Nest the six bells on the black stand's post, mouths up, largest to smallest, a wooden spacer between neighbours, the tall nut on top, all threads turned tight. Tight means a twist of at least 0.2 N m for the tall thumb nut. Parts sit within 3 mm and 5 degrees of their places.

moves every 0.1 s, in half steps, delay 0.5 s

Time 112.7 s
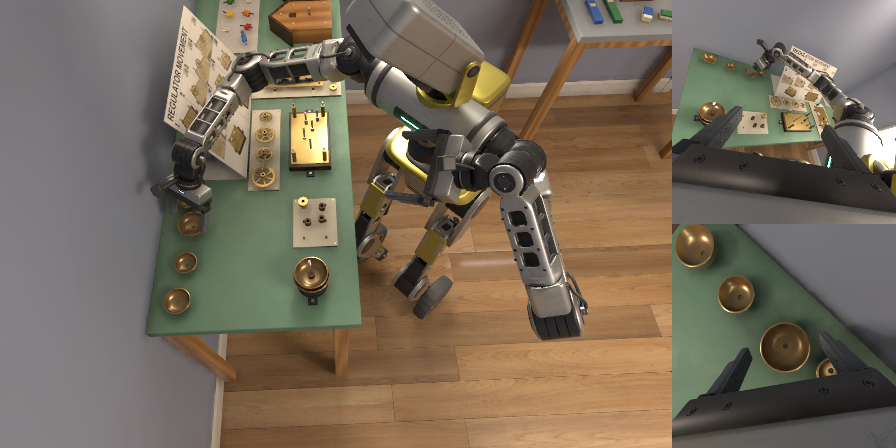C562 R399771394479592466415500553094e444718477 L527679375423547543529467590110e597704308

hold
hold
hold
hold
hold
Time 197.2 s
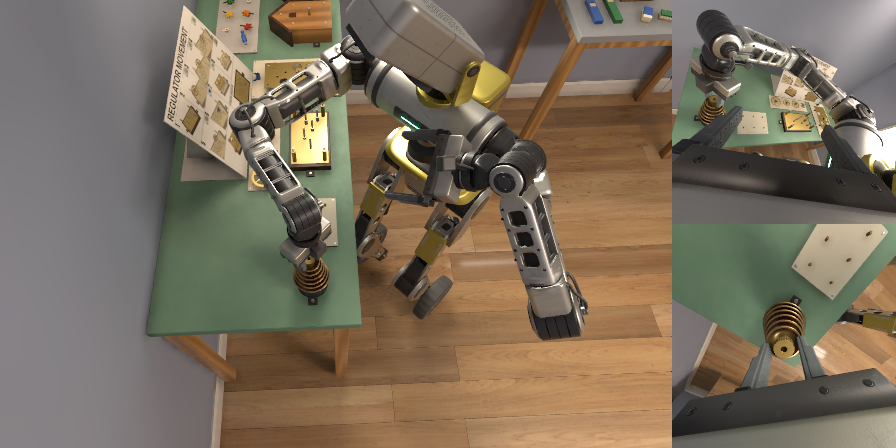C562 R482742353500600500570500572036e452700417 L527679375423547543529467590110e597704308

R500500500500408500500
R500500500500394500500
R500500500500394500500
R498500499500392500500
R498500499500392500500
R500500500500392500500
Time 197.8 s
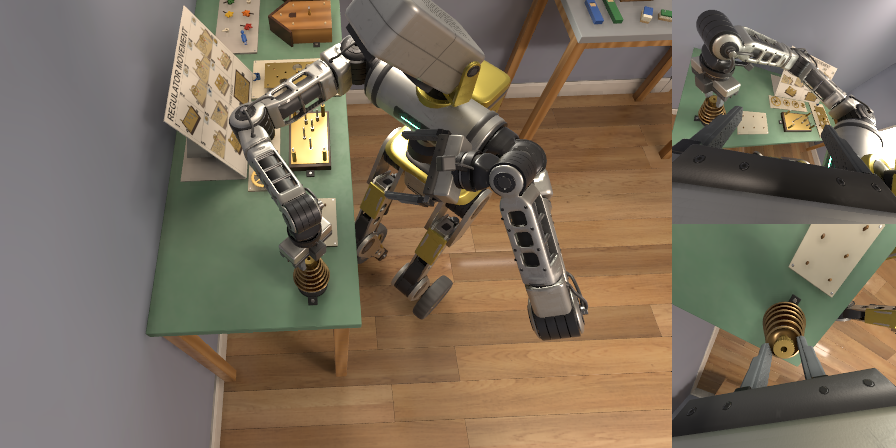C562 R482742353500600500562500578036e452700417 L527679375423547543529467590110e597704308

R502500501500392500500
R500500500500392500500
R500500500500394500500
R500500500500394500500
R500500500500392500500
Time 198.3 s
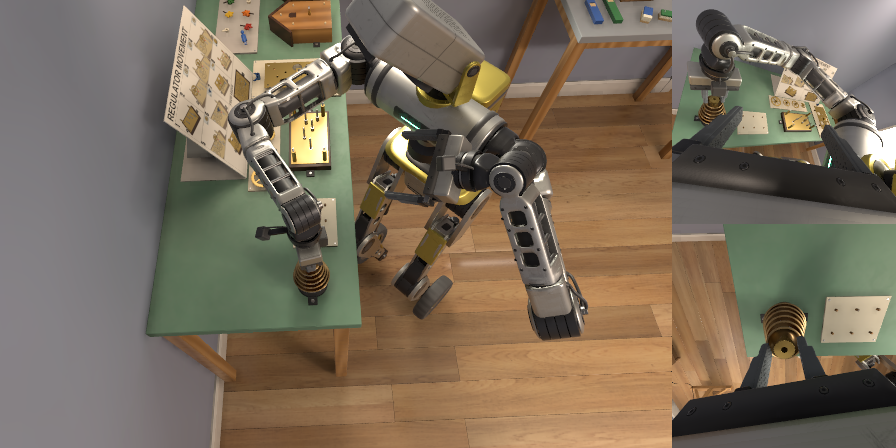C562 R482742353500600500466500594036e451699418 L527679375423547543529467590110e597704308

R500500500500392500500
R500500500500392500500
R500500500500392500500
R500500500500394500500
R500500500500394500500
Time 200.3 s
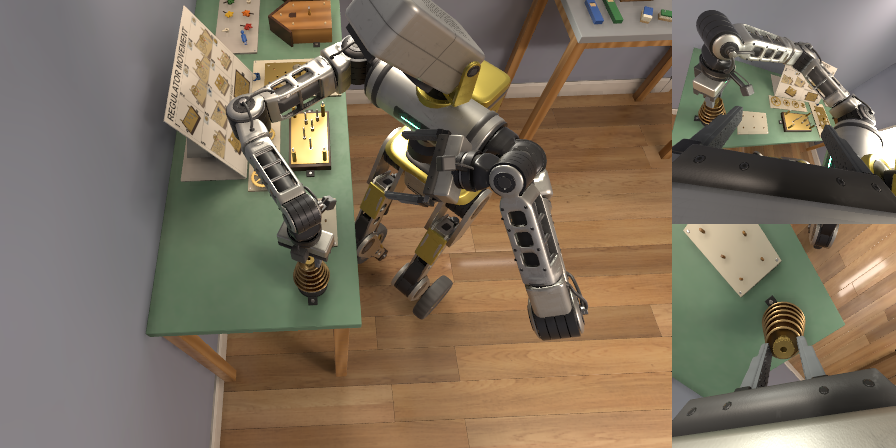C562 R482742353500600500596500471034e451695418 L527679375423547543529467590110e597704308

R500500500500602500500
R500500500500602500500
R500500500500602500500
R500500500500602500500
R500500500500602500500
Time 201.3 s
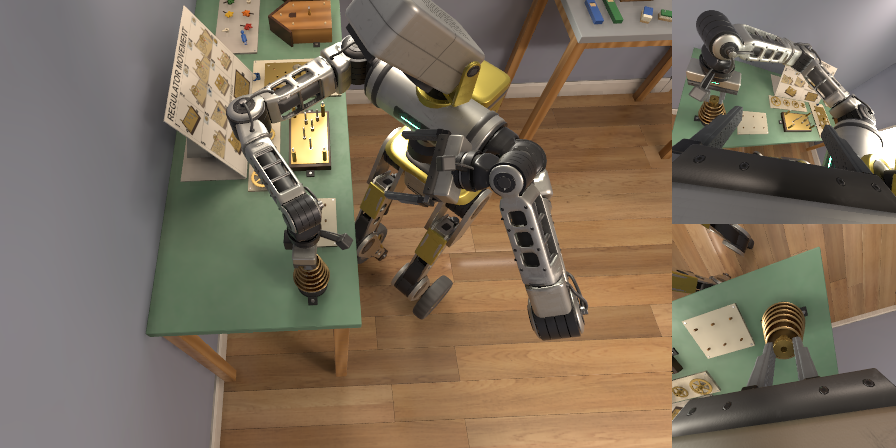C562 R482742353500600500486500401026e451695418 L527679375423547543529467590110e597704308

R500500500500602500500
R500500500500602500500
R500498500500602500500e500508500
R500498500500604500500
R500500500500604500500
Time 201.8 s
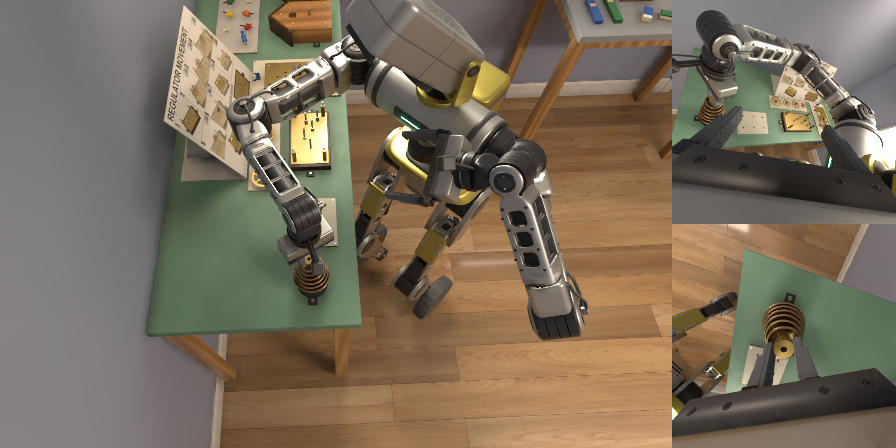C562 R482742353500600500411500455026e451696418 L527679375423547543529467590110e597704308

R500500500500604500500
R500500500500604500500
R500500500500604500500
R500500500500606500500
R500500500500604500500
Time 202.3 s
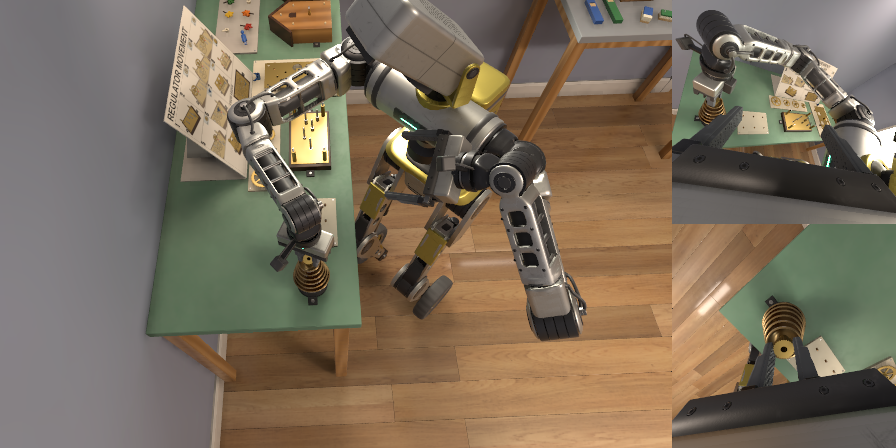C562 R482742353500600500412500547026e451698418 L527679375423547543529467590110e596704308

R500500500500602500500
R500500500500598500500e503510497
R500500500500560500500
R500500500500522500500
hold
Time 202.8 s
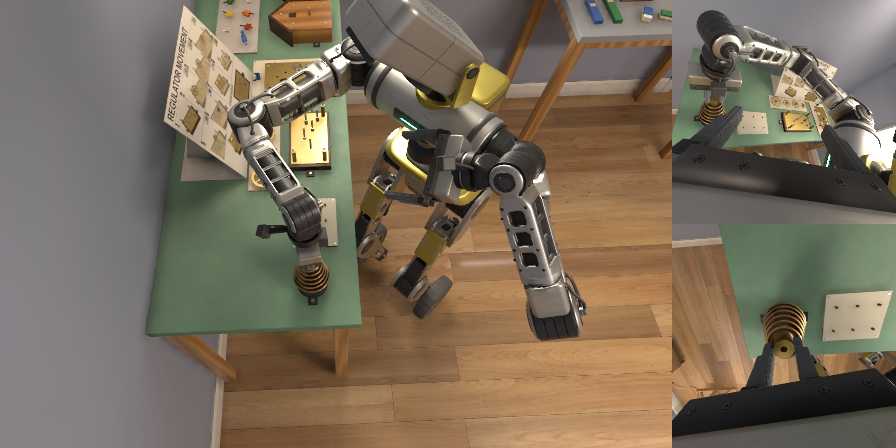C562 R482742353500600500490500600026e451698418 L527679375423547543529467590110e596704308

hold
R500500500500502500519
hold
hold
R500500500
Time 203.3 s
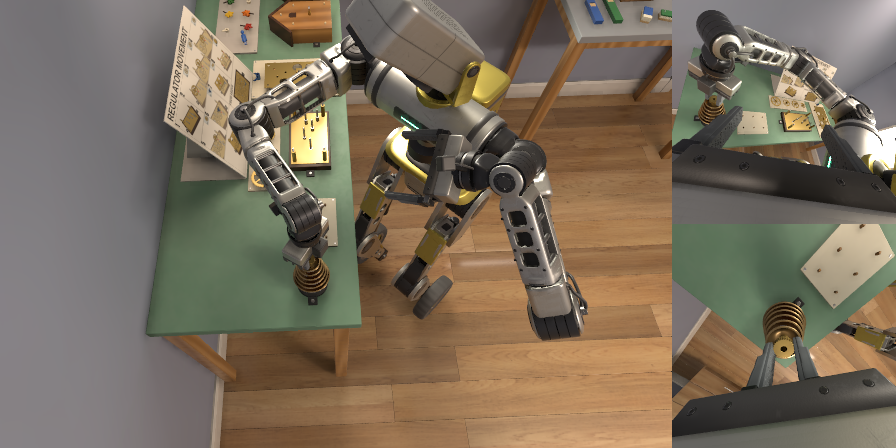C562 R482742353500600500552500586026e452700418 L527679375423547543529467590110e597704308

R500498500
R500482500
R499464502e499470497
R502456510e493458506
R505458519495500502500e489454517
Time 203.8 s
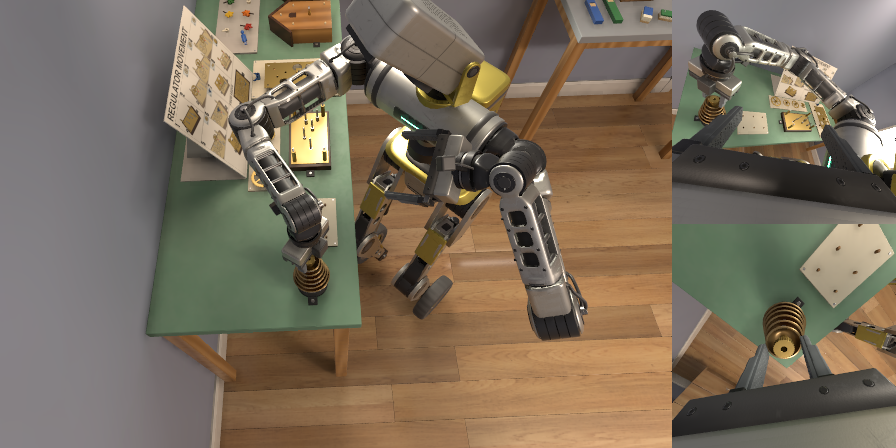C562 R482742353500600500553500585045e452700418 L527679375423547543529467590110e597704308

R509466525485500505500e479456535
R508474532476500505500
R511476541473500508500
R513476547473500508500
R512478540476500505500
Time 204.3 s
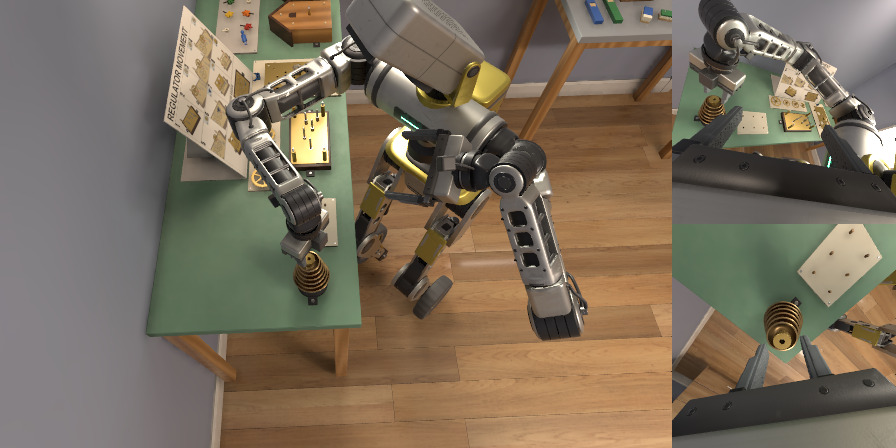C562 R482734355500600499553501585045e451694418 L527679375423547543529467590110e597704308

R508484527483500504500
R505492515492500503500
hold
hold
hold
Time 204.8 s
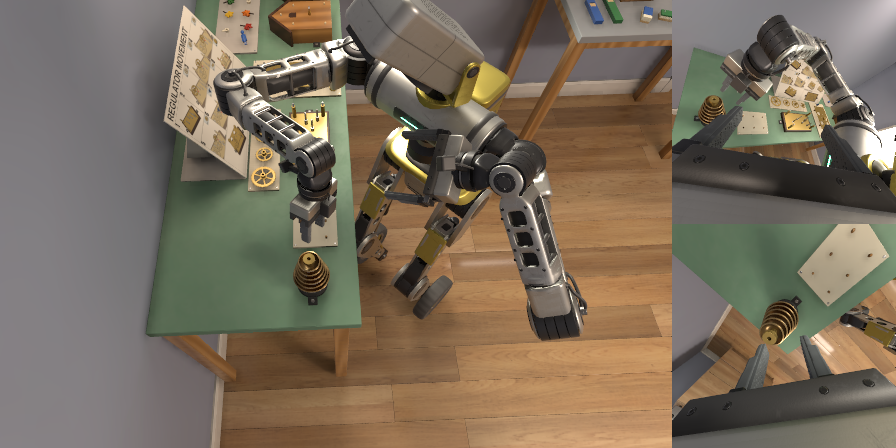C562 R485727365493597476552524582045e444688431 L527679375423547543529467590110e597704308

hold
hold
hold
hold
hold
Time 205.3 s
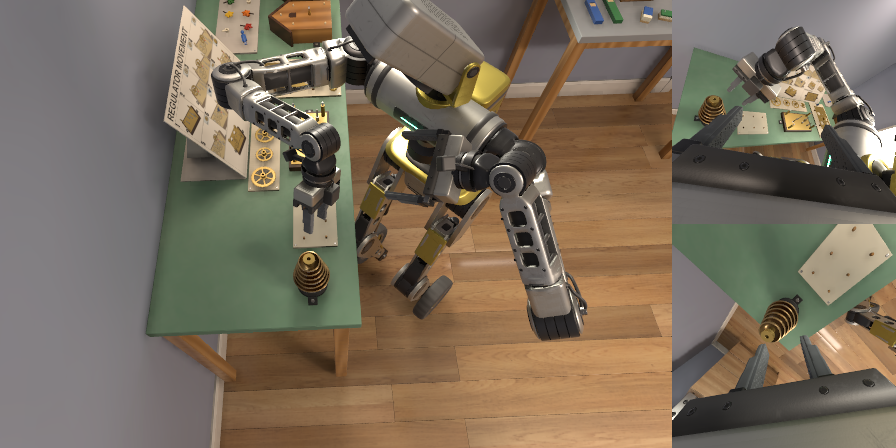C562 R486725368491595470552530580045e442687435 L527679375423547543529467590110e597704308

hold
hold
hold
hold
hold
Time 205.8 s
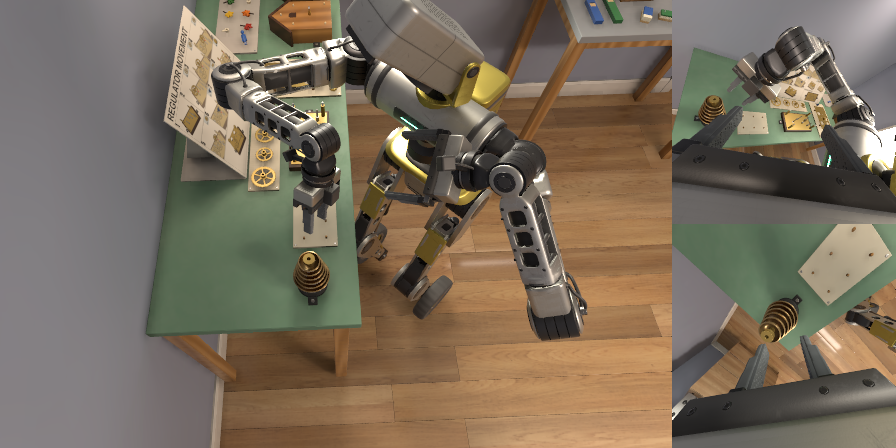C562 R486725368491595471551530580045e442687435 L527679375423547543529467590110e597704308

done
